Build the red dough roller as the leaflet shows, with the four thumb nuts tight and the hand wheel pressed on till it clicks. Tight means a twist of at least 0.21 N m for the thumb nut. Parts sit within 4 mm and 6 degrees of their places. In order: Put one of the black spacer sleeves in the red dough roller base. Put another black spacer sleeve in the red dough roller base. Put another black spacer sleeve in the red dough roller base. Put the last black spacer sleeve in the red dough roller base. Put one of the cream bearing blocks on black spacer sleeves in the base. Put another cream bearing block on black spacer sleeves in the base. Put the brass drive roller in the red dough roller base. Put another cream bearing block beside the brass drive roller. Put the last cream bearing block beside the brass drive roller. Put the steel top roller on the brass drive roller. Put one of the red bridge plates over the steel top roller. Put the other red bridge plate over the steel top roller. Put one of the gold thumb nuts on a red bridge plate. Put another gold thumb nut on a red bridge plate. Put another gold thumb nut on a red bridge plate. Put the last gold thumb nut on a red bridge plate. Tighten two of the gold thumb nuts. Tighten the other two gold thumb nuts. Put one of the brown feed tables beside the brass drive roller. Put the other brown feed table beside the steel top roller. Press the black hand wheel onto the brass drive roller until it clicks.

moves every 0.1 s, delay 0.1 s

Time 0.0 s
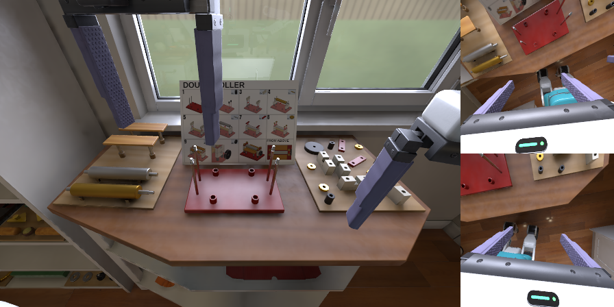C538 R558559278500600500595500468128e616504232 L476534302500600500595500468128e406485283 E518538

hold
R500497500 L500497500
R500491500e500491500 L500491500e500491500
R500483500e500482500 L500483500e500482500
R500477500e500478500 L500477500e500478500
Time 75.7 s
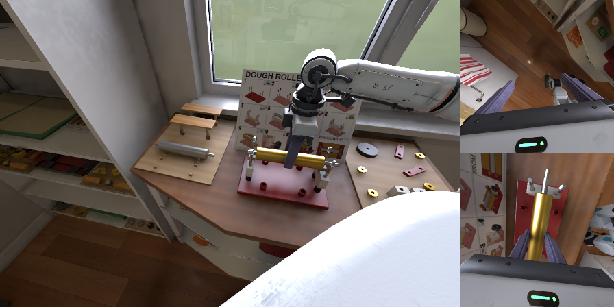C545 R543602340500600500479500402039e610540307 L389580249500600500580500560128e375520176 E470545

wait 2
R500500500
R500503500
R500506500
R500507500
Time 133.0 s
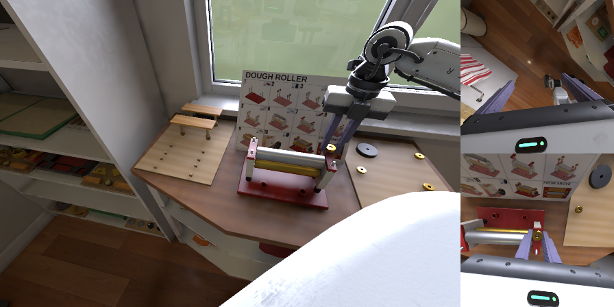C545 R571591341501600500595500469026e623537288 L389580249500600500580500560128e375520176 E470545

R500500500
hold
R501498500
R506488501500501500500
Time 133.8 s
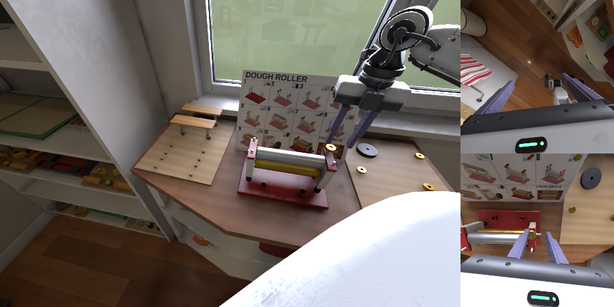C545 R581586343500600498592500462044e625537284 L389580249500600500580500560128e375520176 E470545

R549514508496516502500
R547519508496517502500e504502491
R544523508497517502500
R539530507497517502500
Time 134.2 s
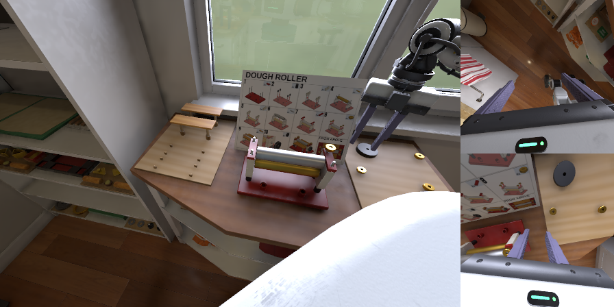C545 R599592346495600493582500443044e626537280 L389580249500600500580500560128e375520176 E470545

R533537506497517502500
R523541504497515502500
R514541503498513502500
R507534502499509501500
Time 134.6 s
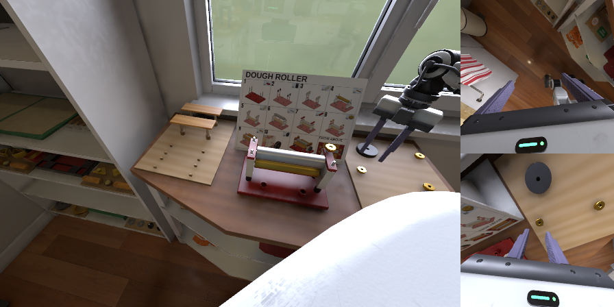C545 R614609348488599489564500423044e626537281 L389580249500600500580500560128e375520176 E470545

R503525501500505500500
R501513501
R500504500
hold
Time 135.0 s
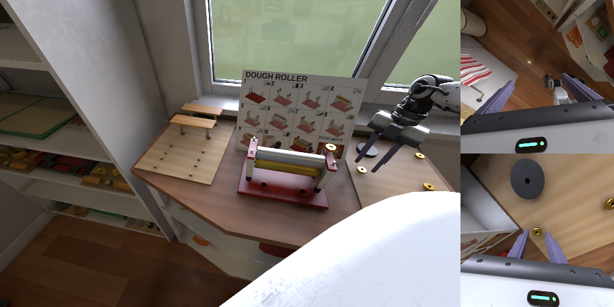C545 R616618348486598489559499419044e625537282 L389580249500600500580500560128e375520176 E470545

hold
R498506499
R497513498
R497514498
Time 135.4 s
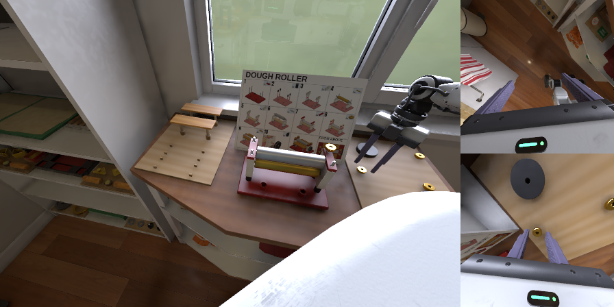C545 R615620348487599490559500419044e625537282 L389580249500600500580500560128e375520176 E470545

R498511499
R499506499500500501500
hold
hold
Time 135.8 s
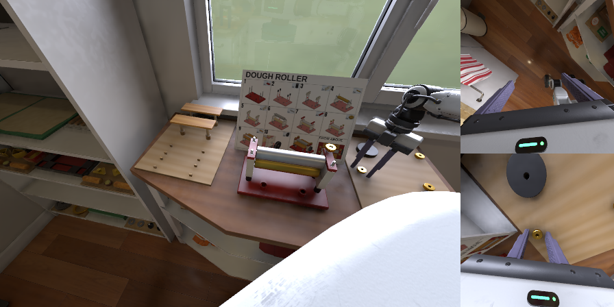C545 R615624348486598490559500419044e625537282 L389580249500600500580500560128e375520176 E470545

hold
R500499500500500500460
R500500500500500500460
R500500500500500500460
hold
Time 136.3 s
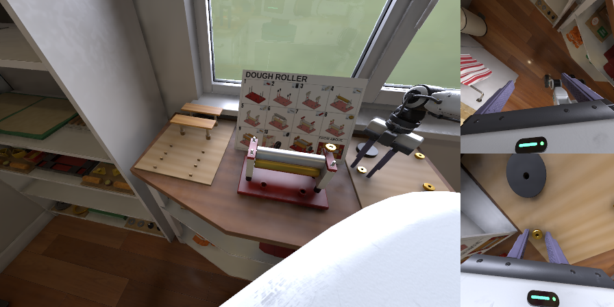C545 R615624348486598490559500419029e625537282 L389580249500600500580500560128e375520176 E470545

R500500500500500500471
hold
R498492497
R495479492e506502486
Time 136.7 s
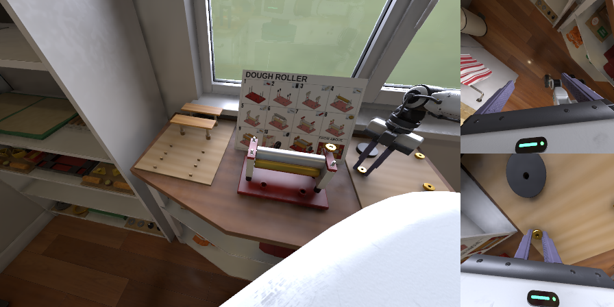C545 R614623347486598490559500419027e626537281 L389580249500600500580500560128e375520176 E470545

R490467485e507501479
R486460478
R482458475
R476459476
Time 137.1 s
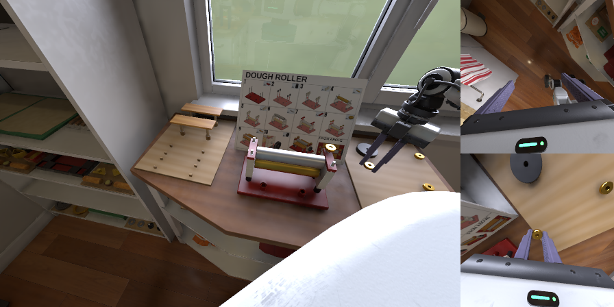C545 R610609340486599491559500419027e628537274 L389580249500600500580500560128e375520176 E470545

R469463478
R462468481
R457473484e499501504
R453478487e498504511
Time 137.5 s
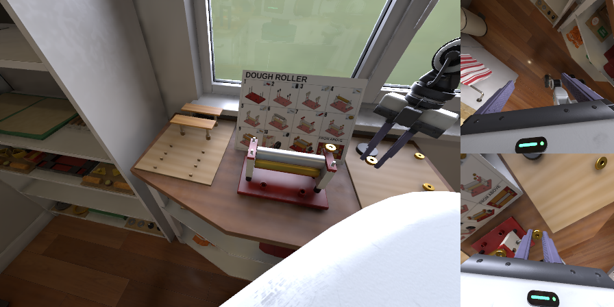C545 R593592330487599491559500419027e629535267 L389580249500600500580500560128e375520176 E470545

R451483490
R452488493
R458493495
R467495497
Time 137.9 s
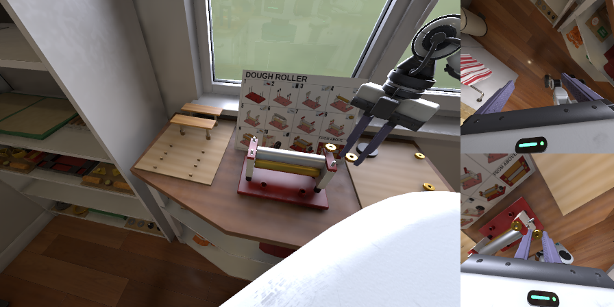C545 R573586327487599490559500419027e627536276 L389580249500600500580500560128e375520176 E470545

R479497498
R491499499
hold
hold
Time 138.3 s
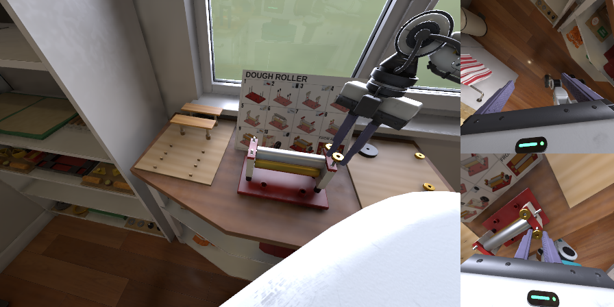C545 R567585326486598490559500419027e626536279 L389580249500600500580500560128e375520176 E470545

R501503501
R501505501
R500506501
R500507501
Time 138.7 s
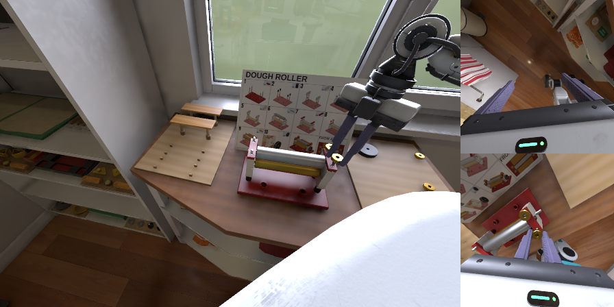C545 R568587327486598490559500419027e626536279 L389580249500600500580500560128e375520176 E470545

R500508500
R500507500
R500504500
hold
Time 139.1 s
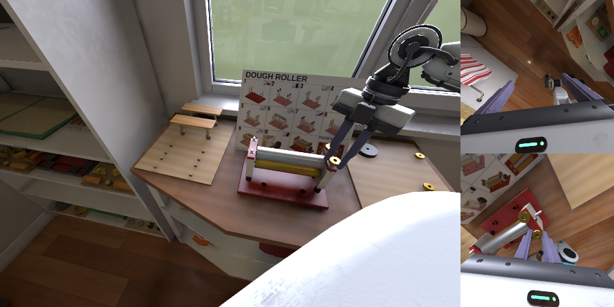C545 R568590327486598490559500419027e627536278 L389580249500600500580500560128e375520176 E470545

R500500500
hold
R500500500500500500517
hold
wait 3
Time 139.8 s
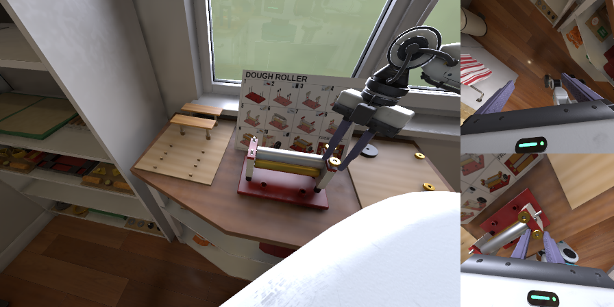C545 R568590327486598490559500419044e627536278 L389580249500600500580500560128e375520176 E470545

hold
R501498500
R507490500
R515483501
R530491501501500499500e505501484
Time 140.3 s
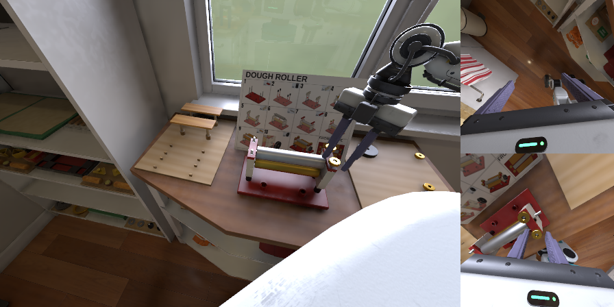C545 R569588327486598490559500419044e627536278 L389580249500600500580500560128e375520176 E470545

R544506501501500498500e507502475
R549515501501500498500
R549517502502500498500
R549519502502500497500
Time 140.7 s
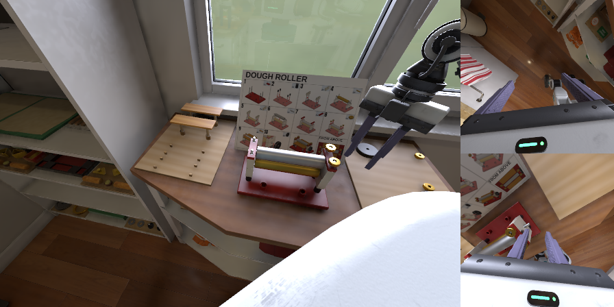C545 R588590327488599491559500419044e630535265 L388580249500600500580500560128e375520176 E470545

R549519502502500497500
R549519502502500496500e502501483
R549519502502500496500
R548519502502500497500
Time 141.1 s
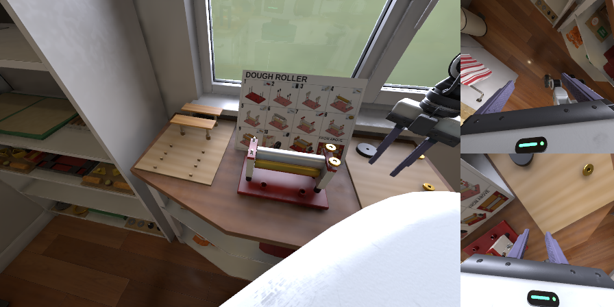C545 R607598328491599494559500419044e630535259 L389580249500600500580500560128e375520176 E470545

R548519502502500497500
R548519502502500497500e500502496
R549519502502500496500e500503497
R549519502502500496500e500504500
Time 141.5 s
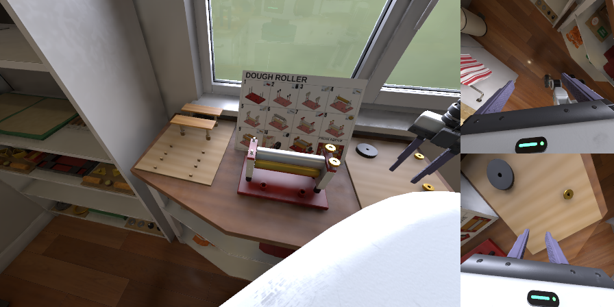C545 R631607329495600496559500419044e631535256 L389580249500600500580500560128e375520176 E470545

R547519503502500497500e500504505
R545518503502500497500e500506508
R541516503
R532513502502500498500
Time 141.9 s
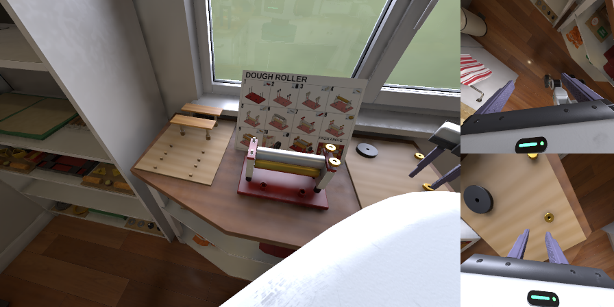C545 R650615329498600499559500419044e630538259 L389580249500600500580500560128e375520176 E470545

R523509502
R512504501
R503501501
R500500501
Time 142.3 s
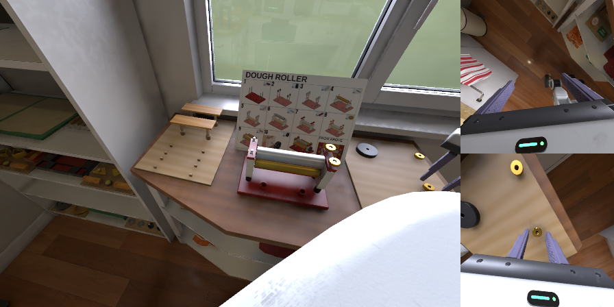C545 R660619330500600500559500419044e630539262 L389580249500600500580500560128e375520176 E470545

hold
R500501500
R499507500
R499513500
R499513500
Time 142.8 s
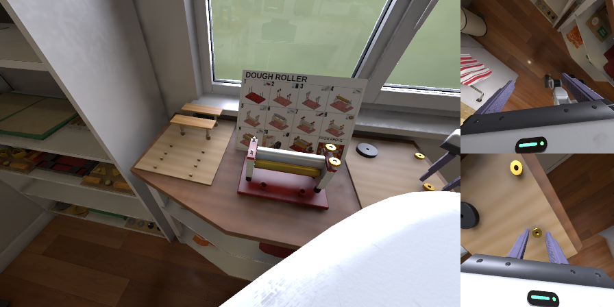C545 R661620330500600500559500419044e630539262 L389580249500600500580500560128e375520176 E470545

R500510500
R500506500
hold
hold
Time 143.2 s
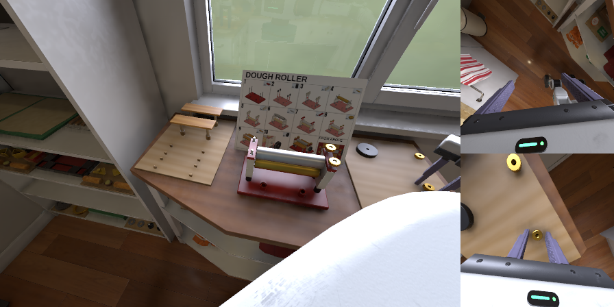C545 R660625330500600500559500419044e630540263 L389580249500600500580500560128e375520176 E470545

hold
R500500499500501500460
R500500500500501500460
R500500500500500500460
hold
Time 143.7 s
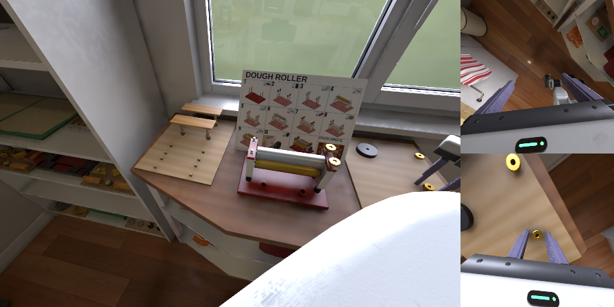C545 R660625330500600500558500419044e630539263 L389580249500600500580500560128e375520176 E470545

R500500500500500500467
hold
R497491498
R492477494
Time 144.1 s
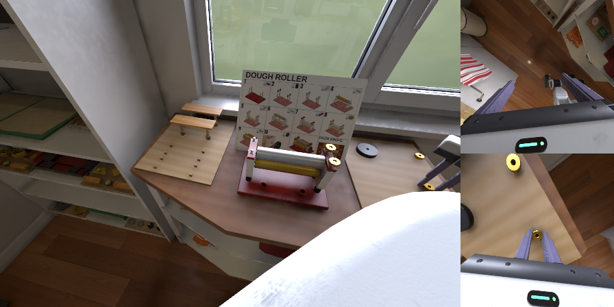C545 R660625330500600500559500419026e630539263 L389580249500600500580500560128e375520176 E470545

R485465488e502492479
R478458484e501492473
R474456483e500491474
R472456482
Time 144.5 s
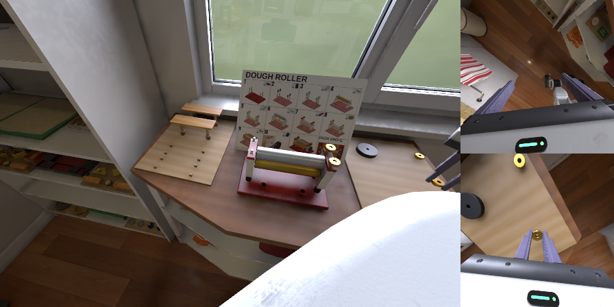C545 R653609324501600501559500419026e631535250 L389580249500600500580500560128e375520176 E470545

R468458484
R462462489
R456469495
R451476501e500498504
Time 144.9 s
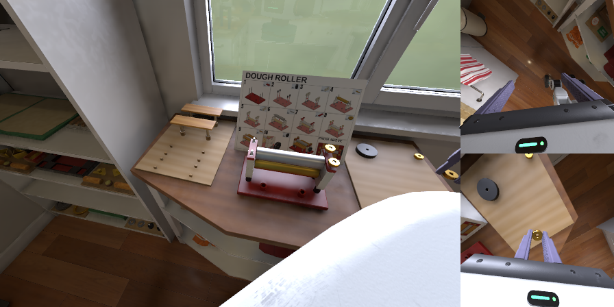C545 R640593319501600501559500419026e630531244 L389581249500600500580500560128e375521176 E470545

R448483506
R446489511
R446494514
R446497516
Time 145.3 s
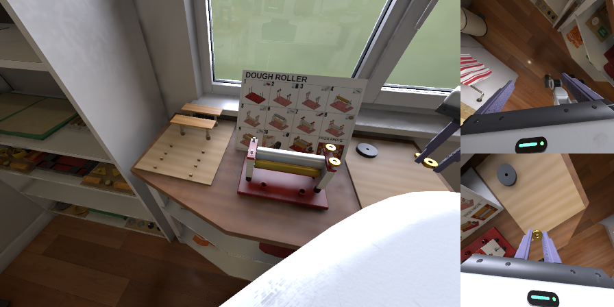C545 R615584322501600500558500419026e630529251 L389580249500600500580500560128e375520176 E470545

R446499516
R446499516e497506541
R447499516e494509545
R447498517
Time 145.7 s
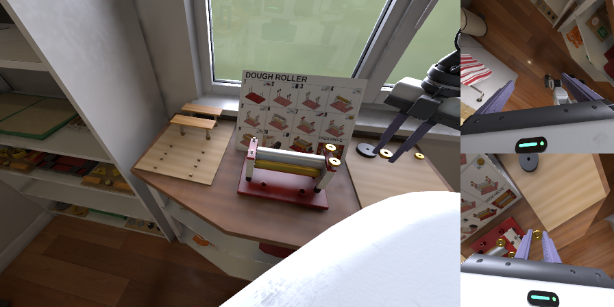C545 R595583328501600500558499419026e630530264 L389580249500600500580500560128e375520176 E470545

R447499517
R447499516
R447499516
R447499517
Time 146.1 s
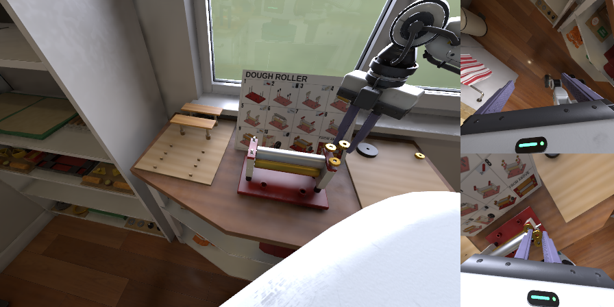C545 R568582336501600500559500419026e621536292 L389580249500600500580500560128e375520176 E470545

R448499517
R448498516
R447499516e459510541
R447500516e458501536
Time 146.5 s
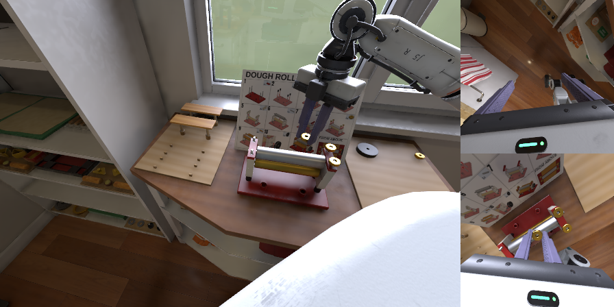C545 R548582343500600500558499419026e609541308 L389580249500600500580500560128e375520176 E470545

R448501516e459493530
R451503515e463488524
R460507513e471489517
R472511509e480497511
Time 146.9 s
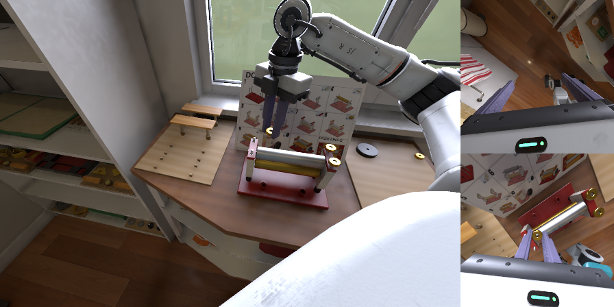C545 R525583350501600500558499419026e590540322 L389580249500600500580500560128e375520176 E470545

R484510505e489502506
R494505502500500501500e497502502
Re501500500
R501500500
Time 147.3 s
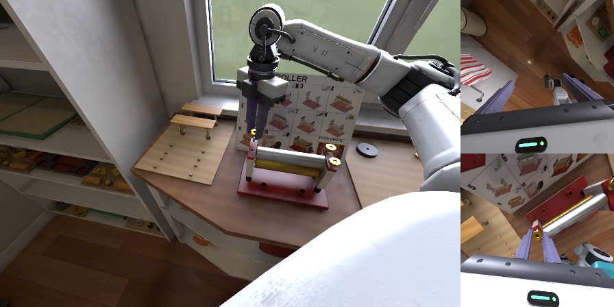C545 R517586352500600500558500419026e584539325 L389580249500600500580500560128e375520176 E470545

hold
hold
R501503501
R501506501
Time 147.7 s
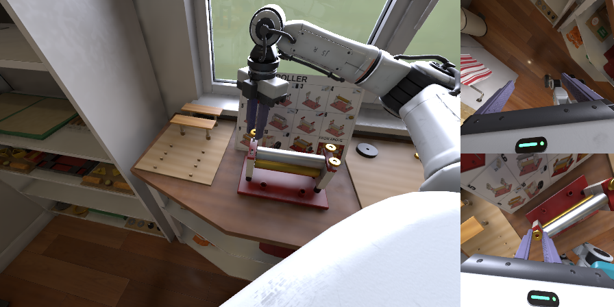C545 R517587353500600500558500419026e584539325 L389580249500600500580500560128e375520176 E470545

R501507501
R500507500
R500508500
R500509500
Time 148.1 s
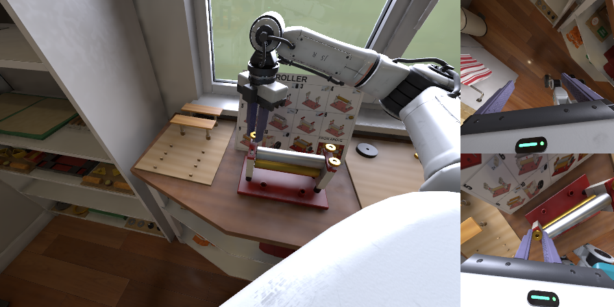C545 R517589353500600500558500419026e584540325 L389580249500600500580500560128e375520176 E470545

R500505500
hold
hold
R500501501500500500518
hold
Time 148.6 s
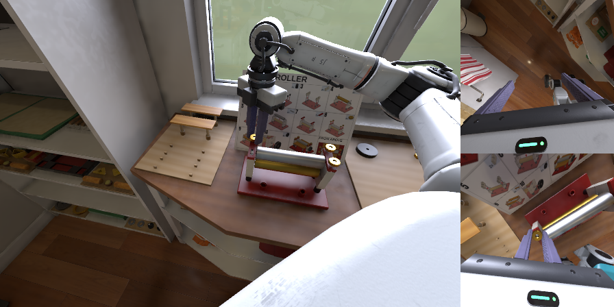C545 R517591353500600500558500419026e585541325 L389580249500600500580500560128e375520176 E470545

hold
R500501500
hold
hold
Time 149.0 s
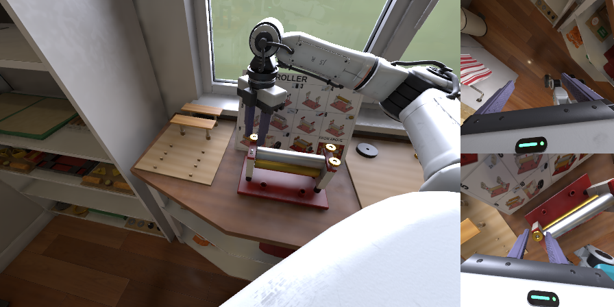C545 R517591353500600500558500419044e585541325 L389580249500600500580500560128e375520176 E470545

R501492500
R504477500
R516472501501500500500
R535479503501500499500
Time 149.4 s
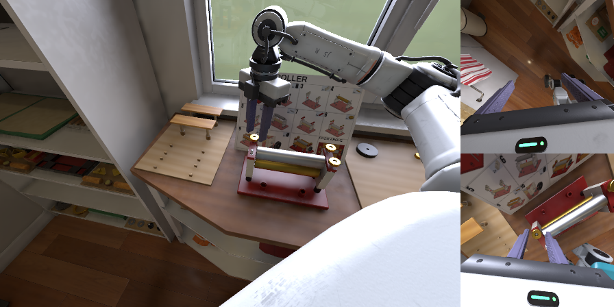C545 R519585353500600500559500419044e585539325 L389580249500600500580500560128e375520176 E470545

R548490503501500498500
R552499504501500498500
R553506504502500497500
R553509504502500496500
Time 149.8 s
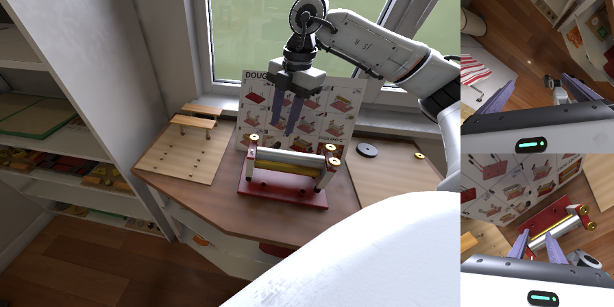C545 R540582354502600502558501419044e597538318 L389580249500600500580500560128e375520176 E470545

R552510504502500496500
R552510504503500496500
R552510504503500495500
R552509504502500496500
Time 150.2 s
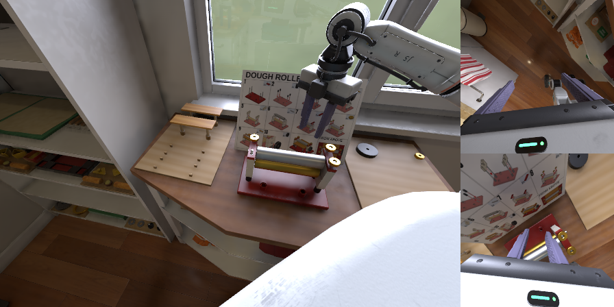C545 R566587356509599507559501419044e614538303 L389580249500600500580500560128e375520176 E470545

R552510504502500496500
R552510504503500496500
R553510504503500496500
R552509504503500496500e514498475
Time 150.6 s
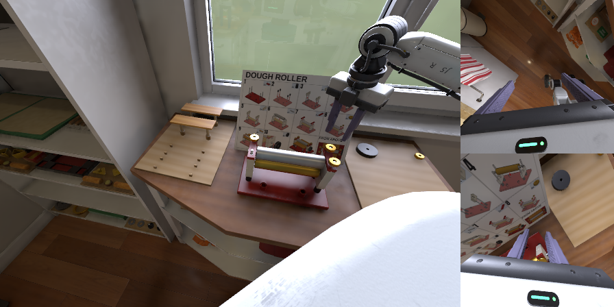C545 R589591358514598511559500419044e622537290 L389580249500600500580500560128e375520176 E470545

R552510504503500496500e512501477
R552510504503500496500
R552509504503500496500
R552509504503501496500
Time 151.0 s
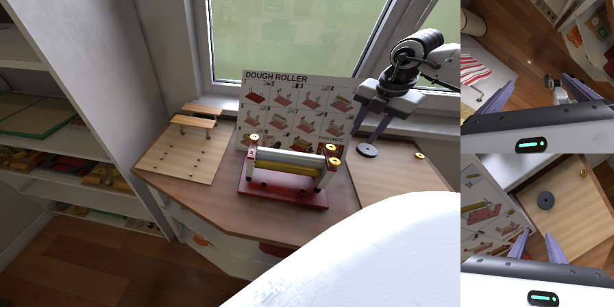C545 R609595359519597514559500419044e625537282 L389580249500600500580500560128e375520176 E470545

R552509504503501496500
R552510504503500495500
R552510504503500495500
R552509504503500496500e502500493
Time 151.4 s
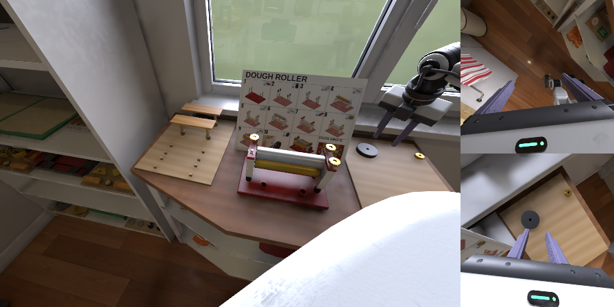C545 R635600361526595518558500419044e628535274 L389580249500600500580500560128e375520176 E470545

R552509504503500496500e502504494
R552510504503500496500
R551511504503500496500
R551514504503500496500
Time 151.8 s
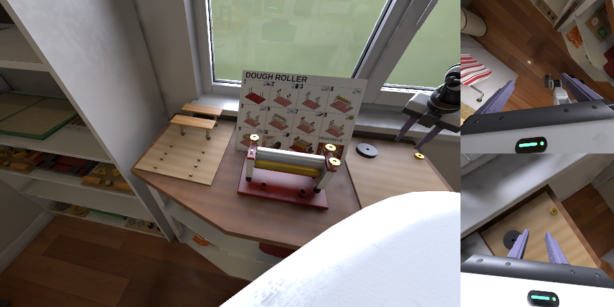C545 R655604362530593521559500419044e628536273 L389580249500600500580500560128e375520176 E470545

R547517504503500497500
R541522504502500498500
R530523503501500498500
R517522503501500498500
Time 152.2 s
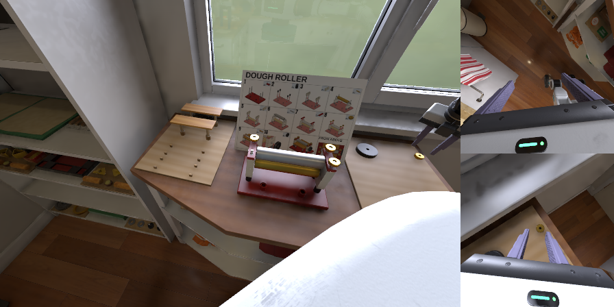C545 R675612364533591524559500419044e627537277 L389580249500600500580500560128e375520176 E470545

R507517502
R502508501
hold
hold
